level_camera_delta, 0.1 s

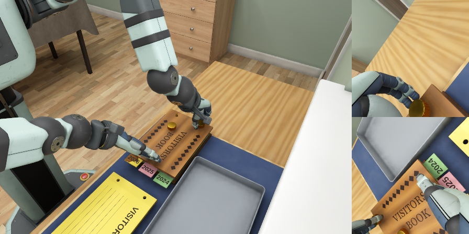R -53 450 433, 69 3 72, 23 94 -26, 25, tips 47 87 62, 22 121 81, 4 129 86, -15 121 82. L 77 526 538, -1 100 0, -60 -1 -80, 29, tips 13 -20 104, 21 -62 105, 6 -61 105, -9 -35 47. Base. Camera 595, 0 68 73, 100 -1 0

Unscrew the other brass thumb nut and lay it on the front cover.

R499503500500500501502t500500500i500501499m496505492r500500500 L500501502499556499502t500502500i500499500m500500500r501502505 B500500500
